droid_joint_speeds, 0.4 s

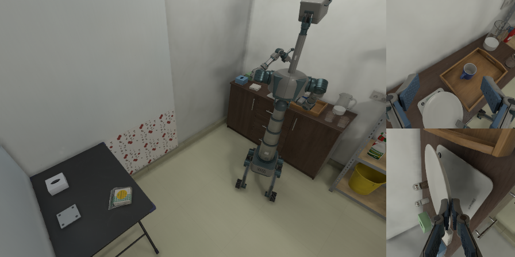R joints 32 4 -65 91 -17 -80 -22, 525 58 112, 79 -1 -62, -62 0 -79, 4. L joints 61 17 -32 92 -115 78 -12, 613 9 433, 42 -71 -57, -86 -51 -1, 96. Torso joints 474. Base. Camera -1715 7 1310, 68 35 -64, 44 -90 -2

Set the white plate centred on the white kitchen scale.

[-0.05, -0.14, -0.07, -0.44, -0.16, 0.29, 0.21, 1.00, 0.00, 0.00, 0.00, 0.00, 0.00, 0.00, 0.00, 0.00, 0.000, 0.000, 0.000, 0.000]
